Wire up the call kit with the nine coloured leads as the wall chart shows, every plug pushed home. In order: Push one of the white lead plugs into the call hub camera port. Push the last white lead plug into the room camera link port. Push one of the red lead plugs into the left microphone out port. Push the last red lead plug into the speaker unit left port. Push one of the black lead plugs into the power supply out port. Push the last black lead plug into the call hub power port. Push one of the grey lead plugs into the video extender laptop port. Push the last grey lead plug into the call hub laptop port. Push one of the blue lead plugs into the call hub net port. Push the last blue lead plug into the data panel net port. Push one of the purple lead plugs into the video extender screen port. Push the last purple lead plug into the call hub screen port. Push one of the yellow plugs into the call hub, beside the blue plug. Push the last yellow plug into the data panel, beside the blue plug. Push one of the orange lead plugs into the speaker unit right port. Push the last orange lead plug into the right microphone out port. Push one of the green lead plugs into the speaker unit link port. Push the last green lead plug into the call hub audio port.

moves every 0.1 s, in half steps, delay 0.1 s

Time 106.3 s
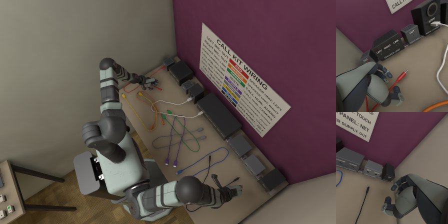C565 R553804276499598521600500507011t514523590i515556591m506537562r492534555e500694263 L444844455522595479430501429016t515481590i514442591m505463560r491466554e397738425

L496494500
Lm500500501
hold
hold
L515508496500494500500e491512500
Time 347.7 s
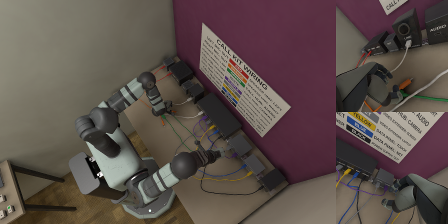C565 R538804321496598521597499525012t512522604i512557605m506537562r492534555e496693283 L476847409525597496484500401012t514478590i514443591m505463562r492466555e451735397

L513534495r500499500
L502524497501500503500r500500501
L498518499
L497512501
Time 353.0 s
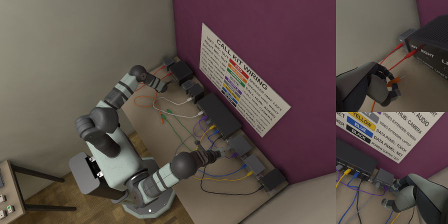C565 R538804322496598521597499525012t512522604i512557605m506537562r492534555e496693283 L460846460527594520560500420001t514472590i516454591m506462553r492464547e438741413

L528498519502492497500
L520498513
L510496507
hold
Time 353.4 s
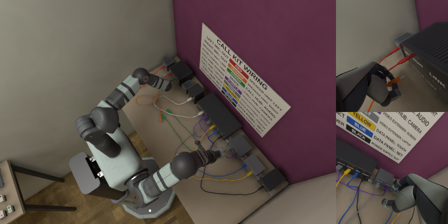C565 R538804322496598521597499525012t512522604i512557605m506537562r492534555e496693283 L466846464528594522563499423001t514472590i516454591m506462553r492464547e440745411

L498498499
hold
hold
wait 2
L507500504500498500500
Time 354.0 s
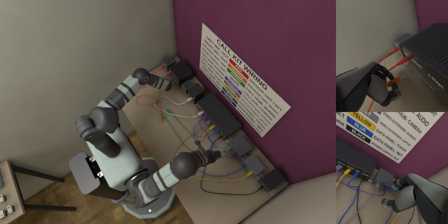C565 R538804322496598521597499525012t512522604i512557605m506537562r492534555e496693283 L466846464528594522563499423001t514472590i516454591m506462553r492464547e441745411

L517500511499496502500
L523498516499496502500
L528498516499496502500
L520498513
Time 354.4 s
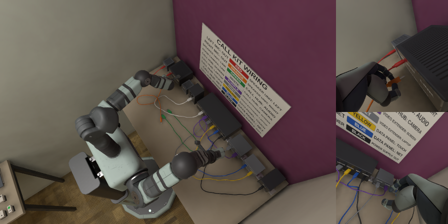C565 R538804321496598521597499525012t512522604i512557605m506537562r492534555e496693283 L471846467526594522565499424001t514472590i516454591m506462553r492464547e443748410

L515496510
L512498508
L508498506
L505498503
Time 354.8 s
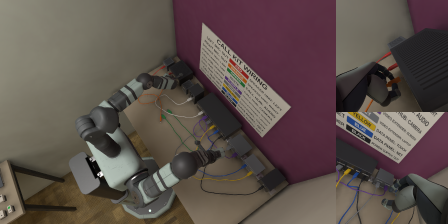C565 R538804321496598521597499525012t512522604i512557605m506537562r492534555e496693283 L474847469526594522566499425001t514472590i516454591m506462553r492464547e445752408

hold
hold
hold
L504498501t503483491i503516489r500499500
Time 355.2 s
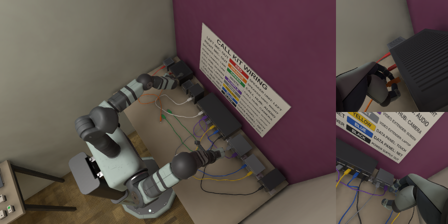C565 R538804321496598521597499525012t512522604i512557605m506537562r492534555e496693283 L474847470526594522566500425001t513472590i516454591m506462553r492464547e445753407

L507498500
L511496502
L513496502
L513498502
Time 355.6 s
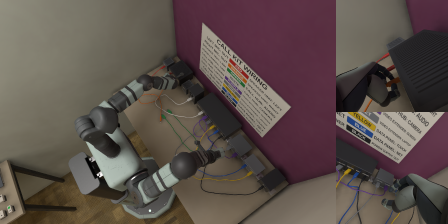C565 R537804321496598521597499525012t512522604i512557605m506537562r492534555e496693283 L475846470526594522566500425001t513472590i516454592m506462553r491463547e445754407

L515496503
L518496502
L519496503
L522494503
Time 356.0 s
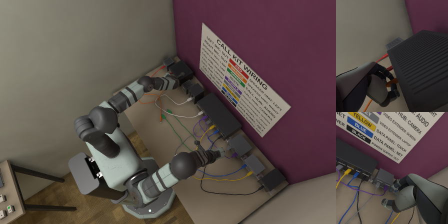C565 R537803321496598521597499525012t512522604i512557605m506537562r492534555e496693283 L476847470525594522567500425001t512471589i516454592m506462553r491463547e446756406

L524494504
L524496504t507484492i504517488
L522496503t506484492
L522492500
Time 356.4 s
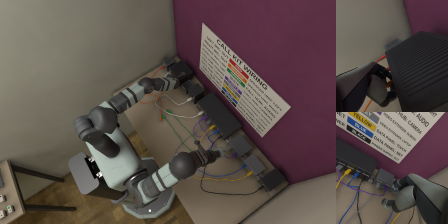C565 R537803322496598521597499525012t512522604i512557605m506537562r492534555e496693283 L478847471525594522567500426000t511471589i515453592m506462553r491463547e447758405

hold
L519494501
hold
Lt505488494i503514491
L514492497500502500500t502496499i501505498
L509492497499502502500t500501500i500501500
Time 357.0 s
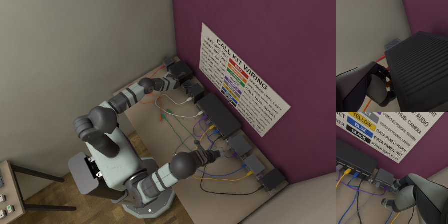C565 R537803321496598521597499525012t512522604i512557605m506537562r492534555e496693283 L478847471525594522567500425000t510470589i515453592m506462553r491463547e447759404

L506494494496502502500i500501500
L498496492496502502500t500502500i500501499
L496496492498502503500t500502500i500501498
L497494493498500503500t500504500i500500498
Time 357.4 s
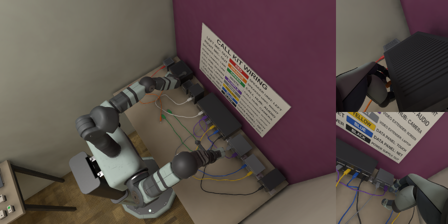C565 R538804322496598521597499525012t512522604i512557605m506537562r492534555e496693283 L479846471523595520566499425003t510471589i515449594m506462553r491463547e447757405

L497492493498500503500t501506501i500495498m500501503r500501502
L496488492498500503500t503505501i500494497m500501506r500502505
L488478489t504502501m500501506r500502505
L481468485t503501501i500497500m500500505r500502505
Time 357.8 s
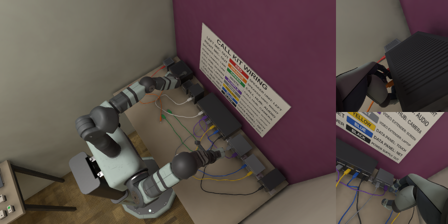C565 R538804321496598521597499525012t512522604i512557605m506537562r492534555e496693283 L478845470521596518566500425010t511477590i515444591m506464557r492465550e447756405

L476462479501508498500t502502501m500500504r500501504
L475462469502518497500
L486470464503534495500
L501480462503548495500i499500500r500500501
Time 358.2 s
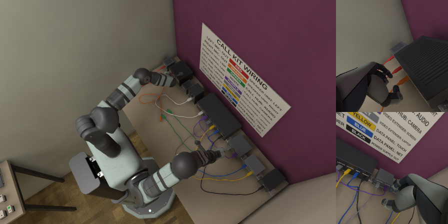C565 R538804321496598521597499525012t512522604i512557605m506537562r492534555e496693283 L474837465524595517558500419013t514478591i515442591m506464562r492466555e443742408

L513490463503558495500
L517496463502562497500
L516500462500564500500
L512500460500564500500
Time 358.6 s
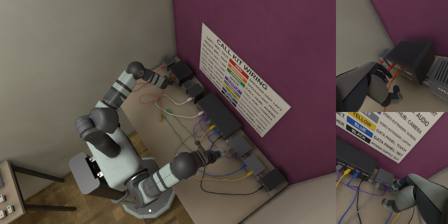C565 R538804321496598521597499525012t512522604i512557605m506537562r492534555e496693283 L477835457532594507518501402013t514479591i514442591m506464562r492466555e437731411

L504498455500564500500
L499498451499564502500
L494498445499566502500
L487498441500566500500
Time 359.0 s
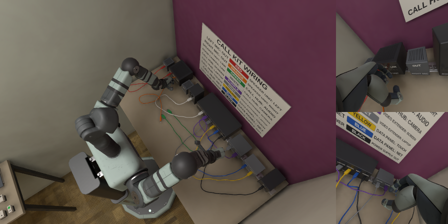C565 R538804321496598521597499525012t512522604i512557605m506537562r492534555e496693283 L478835446531595491469501405013t514479591i514442591m506464562r492466555e431726413

L480500436500566500500
L474500432500566500500e472504517
L468500426500566500500e474506517
L461502421499566502500e482506512
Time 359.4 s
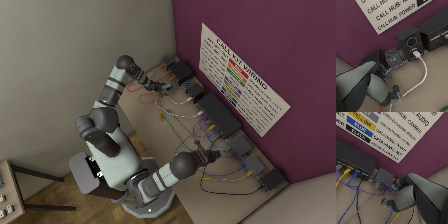C565 R538804322496598521597499525012t512522604i512557605m506537562r492534555e496693283 L473835432523595478428501431013t514479591i514442591m506464562r492466555e425725416

L457504418499566502500
L452508414500566500500
L452518414500562500500
L453528420500558500500
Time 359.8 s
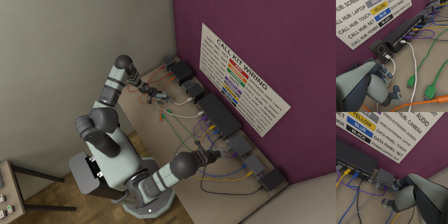C565 R538804322496598521597499525012t512522604i512557605m506537562r492534555e496693283 L463837414509595471404501473013t514479591i514442591m506464562r492466555e422726418

L464526439500544500500
L475520459499530502500
L487510479
L496502492500504500500
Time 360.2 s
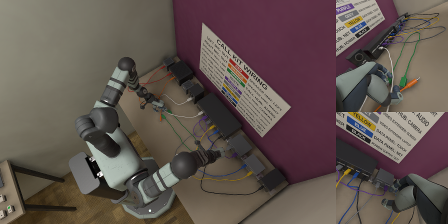C565 R538804322496598521597499525012t512522604i512557605m506537562r492534555e496693283 L456842403500595469400501501013t514479591i514442591m506464562r492466555e424731419

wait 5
L499500497
hold
hold
hold
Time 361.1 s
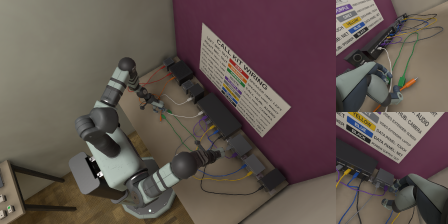C565 R538804322496598521597499525012t512522604i512557605m506537562r492534555e496693283 L456842402500595469400501502013t514479591i514442591m506464562r492466555e425732419

L498508484500502500500
L497520469500504500500
L496534456502504501500
L496544452502504501500
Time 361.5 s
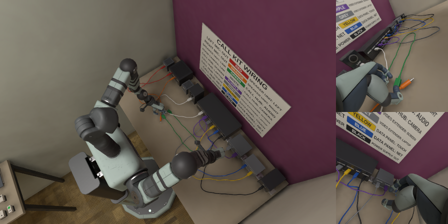C565 R538804322496598521597499525012t512522604i512557605m506537562r492534555e496693283 L456845398499595469400501504013t514479591i514442591m506464562r492466555e426734419

L498542463500504500500
L498536482
L499526494
L497516501
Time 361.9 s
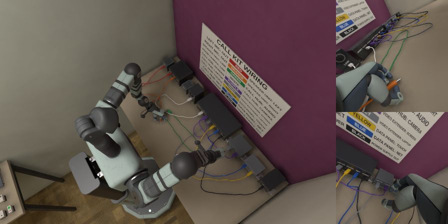C565 R538804321496598521597499525012t512522604i512557605m506537562r492534555e496693283 L455854392498595469400500506013t514479591i514442591m506464562r492466555e429744419

L498508506
L497504512
L496502514
L497502512m499500501
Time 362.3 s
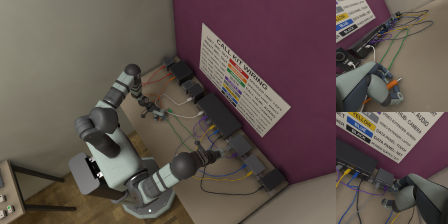C565 R538804321496598521597499525012t512522604i512557605m506537562r492534555e496693283 L455856393499595470400501506013t514479591i514442591m506464562r491466555e429746419

hold
hold
Li500500501
hold
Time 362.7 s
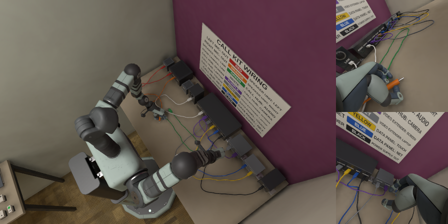C565 R538804321496598521597499525012t512522604i512557605m506537562r492534555e496693283 L455856394499595470400501506013t514479591i514442591m505464563r491466555e428746419

Lt500498500i500501500
Lt500495500i500505500m501500500
hold
Li501505500
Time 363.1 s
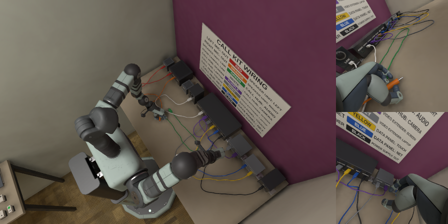C565 R538804321496598521597499525012t512522604i512557605m506537562r492534555e496693283 L455856394499595470400501506010t514476591i514445592m505464563r491466555e428746419

Li501506500
Lt500503500i501506500
Li501505500
Li500506500
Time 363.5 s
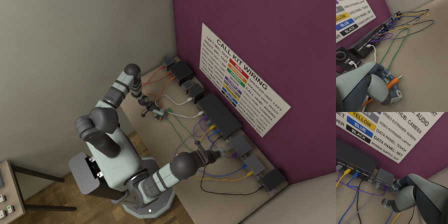C565 R538804321496598521597499525012t512522604i512557605m506537562r492534555e496693283 L455856394499595470400501506006t514476591i515451592m506464563r491466555e428746419

Li500505500
Lt500496499i500503498
Lt501489496i502507494m500500498r500499498
Lt502484493i503512491m500500497r500500497
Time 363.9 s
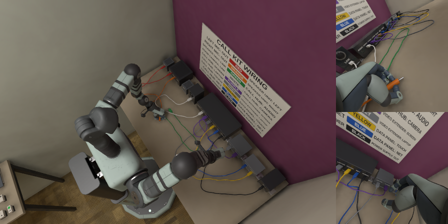C565 R538804321496598521597499525012t512522604i512557605m506537562r492534555e496693283 L455856394499595470400501506004t514476591i516455592m506464563r491466555e428746419

Lt502484492i503513491
Lt502484492i502514491m500500497r500500498
Lm500500497r500500498
Lr500500498
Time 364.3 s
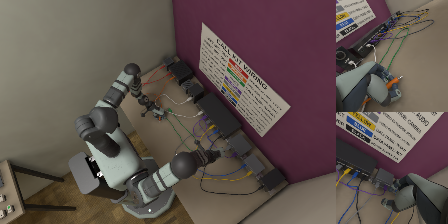C565 R538804321496598521597499525012t512522604i512557605m506537562r492534555e496693283 L456856394499595470400501506002t514474590i516456591m506463559r491466553e429746419

Lm500500497r500500498
hold
Lm500500497r500500498
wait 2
L497494501m500499498r500499498
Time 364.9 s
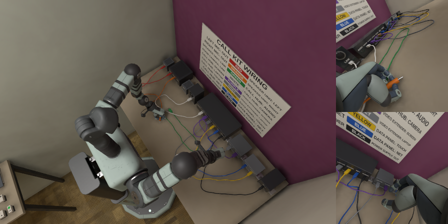C565 R538804321496598521597499525012t512522604i512557605m506537562r492534555e496693283 L455856394499595470400501506002t514474590i516456591m506463554r491466549e429746419

L497486501
L502466504500496500500t502487493i503513492
L511446509500488500500t502491496i502509495r500499499
L522438524499472502500t501494497i501507496
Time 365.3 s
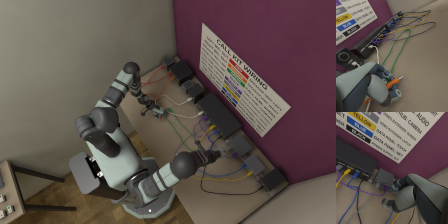C565 R538804322496598521597499525012t512522604i512557605m506537562r492534555e496693283 L456851396499595470400500503002t514473590i516455592m506462553r491465548e428742419

L535442538501458503500r500499499
L543456548502448501500
L546470553500442500500
L545484555500438500500
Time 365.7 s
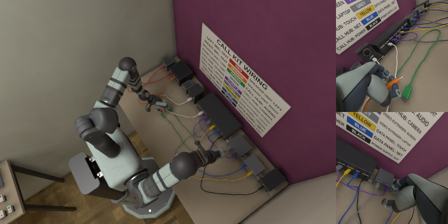C565 R538804321496598521597499525012t512522604i512557605m506537562r492534555e496693283 L464840405508595471405499470003t514474590i516455592m506462553r491464547e426729417

L542492552501436498500
L535496545503436499500t501492496i502510494
L528498541502436501500t501490495i502511493
L521498536500438500500t502489495i503512492
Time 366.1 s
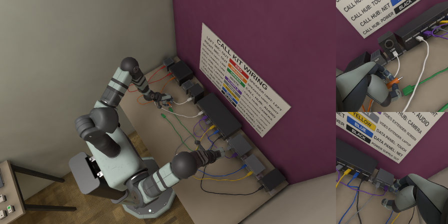C565 R538804322496598521597499525012t512522604i512557605m506537562r492534555e496693283 L473839416520595478429499430002t514473590i516455592m506462553r491464547e430726414

L515498532500438500500t502487494i503514491
L508500527502436501500t503486493i503515490
L502500523502436501500i503515489
L495498518503436499500t502485492
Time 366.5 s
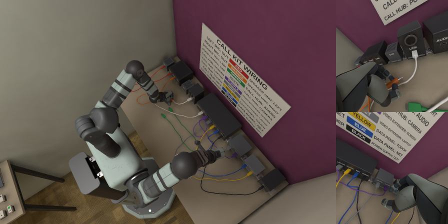C565 R538804321496598521597499525012t512522604i512557605m506537562r492534555e496693283 L477839423528595490468499405002t514473590i516455592m506462553r491464547e437725408

L488498514503436499500t502485493
L482500509502436501500
L477504506502436501500
L476510503502436501500
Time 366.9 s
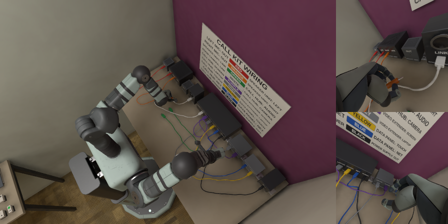C565 R538804321496598521597499525012t512522604i512557605m506537562r492534555e496693283 L475839427530595504516500401002t514473590i516455592m506462553r491464547e445729403

L478516504500442500500t503487494i503513491
L487524508500454500500t502489495i502512492
L501528513502468501500t502494497i501508495
L516526516502482501500t501494498i501507496
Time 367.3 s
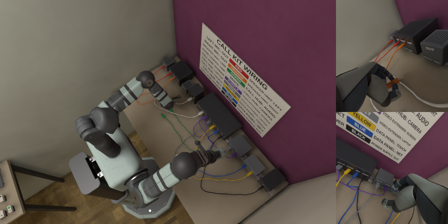C565 R538804321496598521597499525012t512522604i512557605m506537562r492534555e496693283 L472843429525595516552500415002t514473590i516455592m506462553r491464547e450736400

L524520518
L520512513i499508495
L512504508
hold
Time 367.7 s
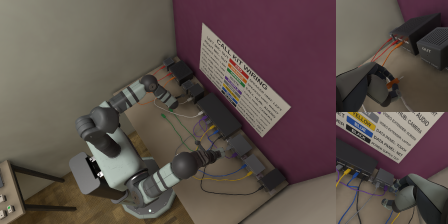C565 R538804321496598521597499525012t512522604i512557605m506537562r492534555e496693283 L476847432524595517556501417003t514474590i516455592m506462553r491464547e452743398

L499498502
hold
hold
L506498506499496497500
L513498513501494496500
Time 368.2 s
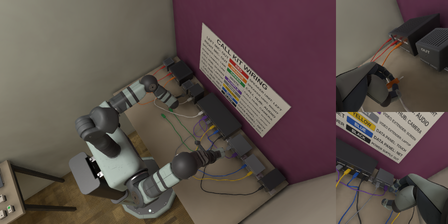C565 R538804321496598521597499525012t512522604i512557605m506537562r492534555e496693283 L477847433524595517556501417003t514474590i516455592m506462553r491464547e452743398

L521498519502494497500
L524496521502494497500
L522496517
L515498513501498498500
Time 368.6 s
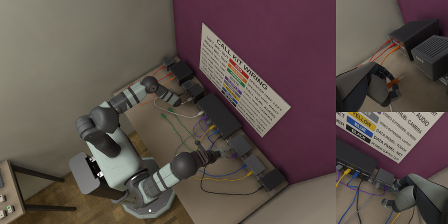C565 R538804321496598521597499525012t512522604i512557605m506537562r492534555e496693283 L482847437526595520560500420003t514474590i516455592m506462553r491464547e453746398

hold
L500498500
L498498499
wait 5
L496498499
hold
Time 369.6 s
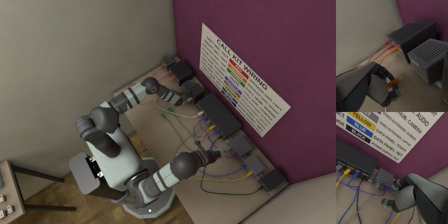C565 R538804321496598521597499525012t512522604i512557605m506537562r492534555e496693283 L483847438526594520561500421003t514474590i516455592m506462553r491464547e453747397

hold
hold
hold
L508500506
L518500512499498502500
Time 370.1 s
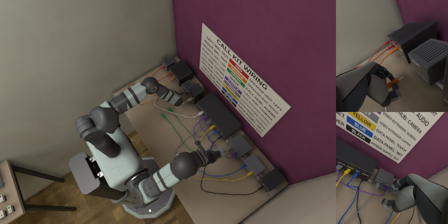C565 R538804321496598521597499525012t512522604i512557605m506537562r492534555e496693283 L483847439526594520561500421003t514474590i516455592m506462553r491464547e453747397

L526498515498498503500
L528496516498498503500
L524498514
L517498511
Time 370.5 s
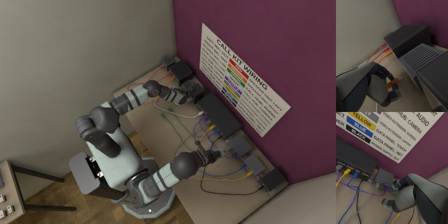C565 R538804321496598521597499525012t512522604i512557605m506537562r492534555e496693283 L489847442524595519562500422003t514474590i516455592m506462553r491464547e455751395

L512498508
L510498507
hold
L501498503
